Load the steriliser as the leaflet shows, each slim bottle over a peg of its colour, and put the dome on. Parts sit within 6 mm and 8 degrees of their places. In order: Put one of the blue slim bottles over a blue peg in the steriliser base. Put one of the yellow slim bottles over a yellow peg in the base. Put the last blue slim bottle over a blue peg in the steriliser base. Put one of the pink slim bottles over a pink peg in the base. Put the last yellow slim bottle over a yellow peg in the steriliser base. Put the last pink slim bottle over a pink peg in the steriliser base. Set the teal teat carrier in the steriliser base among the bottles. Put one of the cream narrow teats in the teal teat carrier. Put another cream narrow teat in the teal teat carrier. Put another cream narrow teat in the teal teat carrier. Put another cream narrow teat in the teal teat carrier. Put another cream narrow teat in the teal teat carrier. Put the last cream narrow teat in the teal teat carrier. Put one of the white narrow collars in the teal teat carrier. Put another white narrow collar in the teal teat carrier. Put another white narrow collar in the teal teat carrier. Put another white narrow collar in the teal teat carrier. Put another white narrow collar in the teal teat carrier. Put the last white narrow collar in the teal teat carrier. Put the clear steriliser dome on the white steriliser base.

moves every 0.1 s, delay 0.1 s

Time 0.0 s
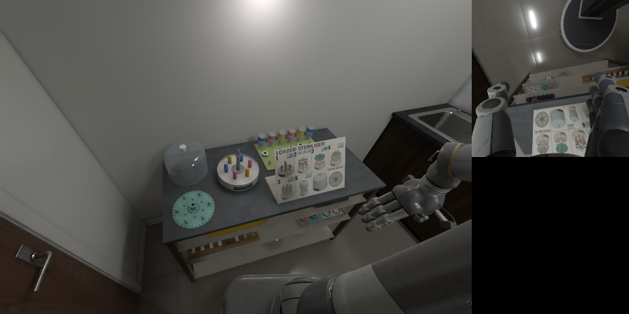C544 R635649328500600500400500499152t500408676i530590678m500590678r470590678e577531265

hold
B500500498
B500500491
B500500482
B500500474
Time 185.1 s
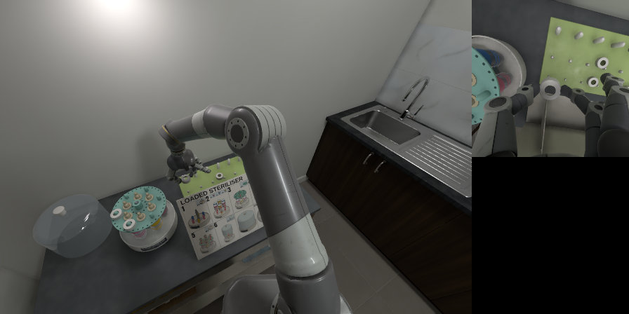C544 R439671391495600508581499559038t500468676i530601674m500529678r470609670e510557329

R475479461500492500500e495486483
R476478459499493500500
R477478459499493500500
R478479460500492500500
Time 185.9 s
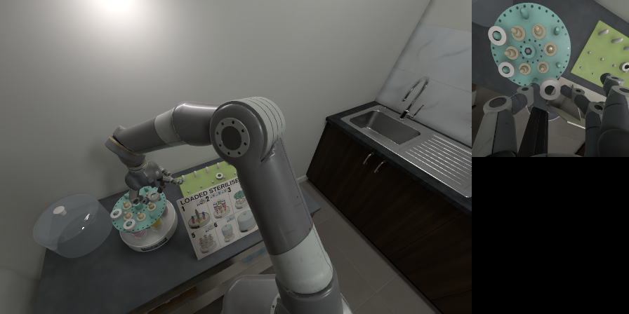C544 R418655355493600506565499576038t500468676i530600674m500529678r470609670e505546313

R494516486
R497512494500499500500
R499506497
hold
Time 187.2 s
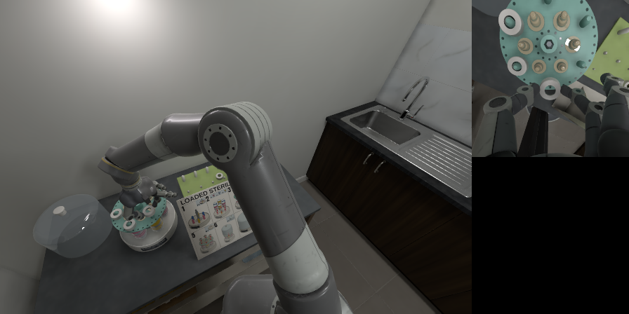C544 R414666346493600506561499579038t500468676i530600674m500529678r470609670e501548313

R500518500
R500511500
R500506500
R500504500
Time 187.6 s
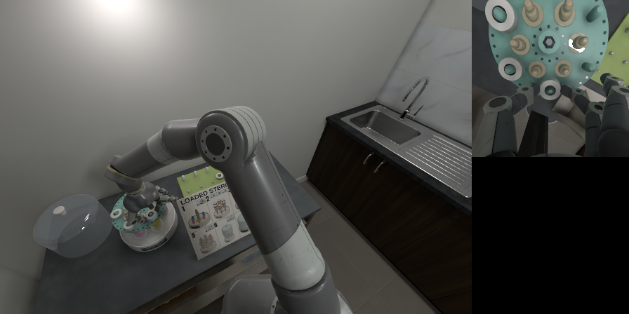C544 R414673347493600506561499579038t500468676i530600674m500529678r470609670e499552316

R500503500
hold
hold
hold
Rt500503499m500496499r500501499
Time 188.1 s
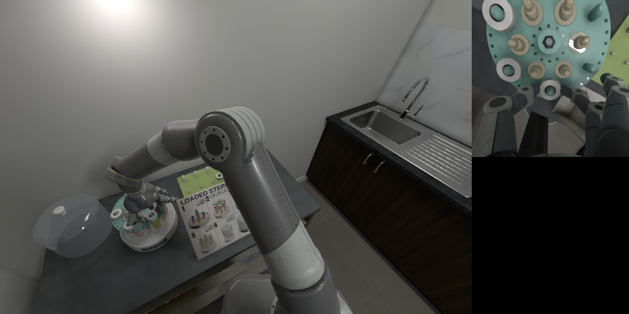C544 R414674347493600506561499579038t500468676i530600674m500529678r470609670e498552317

Rt500501500m500499500r500501500
Rt500498500m500501500
Rt500497500m500503500r500501499
Rt500496500m500504500
Rt500494500i500507496m500506500r500504497
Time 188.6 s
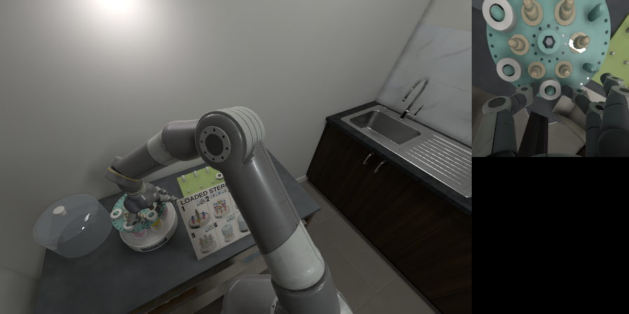C544 R414674347493600506561499579043t500466676i530600674m500532678r470608670e498552317

Rt500496500i500515491m500504500r500510493
Ri500516490r500513490
Ri500516489r500511491
Ri500511491r500506494
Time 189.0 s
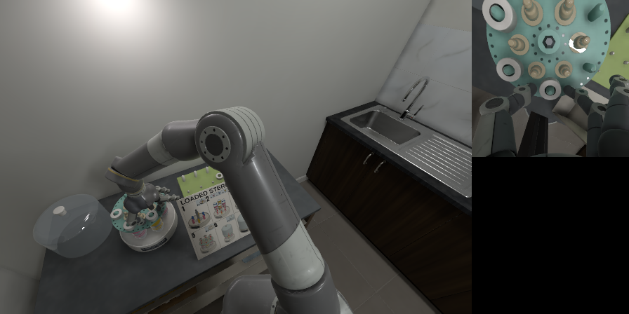C544 R414674347493600506561499579051t500462676i530615665m500536678r470619662e498552317

R500496499
R501489499i500504496
R501477500r500508493
R500464501
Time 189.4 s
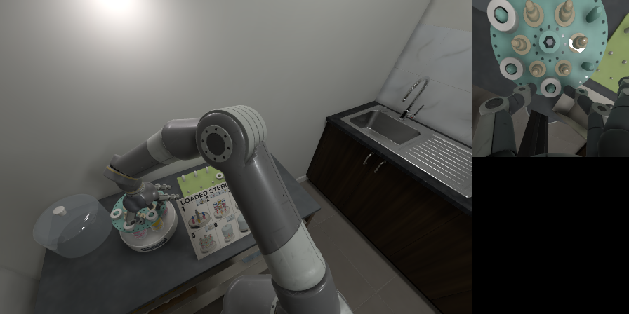C544 R415671346493600506561499579052t500461676i530623658m500536678r470618662e499551316

R502459507r500505496
R506462518500502500500r500502498
R511479530500505501500
R515502540500506501500
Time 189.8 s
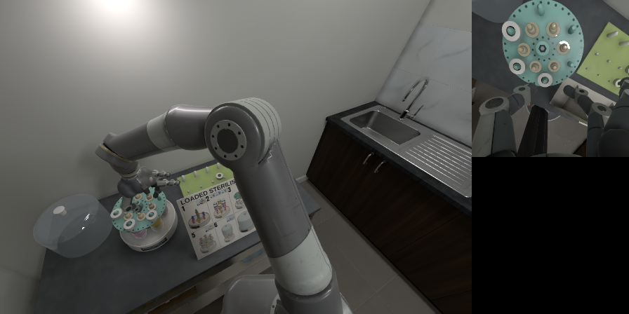C544 R416654352493600507563499578052t500461676i530624657m500536678r470624657e504546312

R517517546500507501500e505513521
R519522546501507501500e505515523
R521522544501506501500
R522523541501506501500
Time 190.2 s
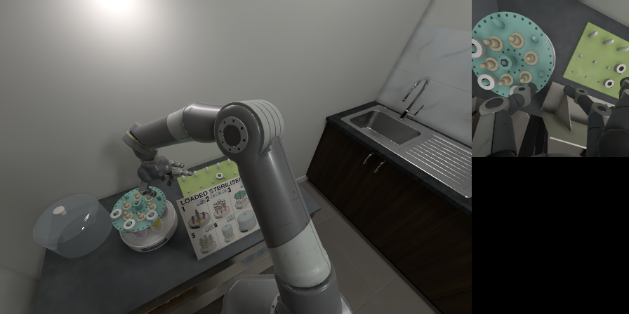C544 R424661371492599508570500571052t500461676i530624657m500536678r470625657e507550319

R522524541501507501500
R523526540502507501500
R526526539502507500500
R526526537501506501500
